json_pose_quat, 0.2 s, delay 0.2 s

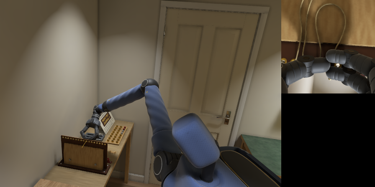R 432 -873 222, 34 73 -59, -91 42 0, 0, tips 0 -9 157, 15 6 159, -15 8 160. Base. Camera 442 475 1073, -26 -91 -33, -97 25 7
{"arm": {"position": [0.432, -0.873, 0.222], "rotation": [0.379, -0.483, 0.751, 0.243], "gripper": 0.000, "thumb": [0.000, -0.009, 0.157], "index": [0.015, 0.006, 0.159], "middle": [-0.015, 0.008, 0.160]}, "base": [0.000, 0.000, 0.000]}

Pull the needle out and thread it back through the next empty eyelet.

{"arm": {"rotation": [0.379, -0.483, 0.751, 0.242], "gripper": 0.012, "thumb": [0.000, -0.018, 0.158], "index": [0.015, 0.017, 0.160], "middle": [-0.015, 0.017, 0.160]}}
